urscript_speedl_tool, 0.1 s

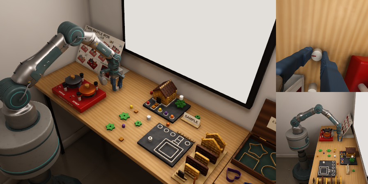R -158 1122 1412, -1 100 -1, -78 -1 -63, 29. Base. Camera 1139, 0 63 77, 100 0 0

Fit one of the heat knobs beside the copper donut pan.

speedl(in_tool([-0.008, 0.000, -0.126, -0.03, 0.00, 0.00]), a=5)
rq_move(207)
set_base([0.000, 0.000, 0.00])
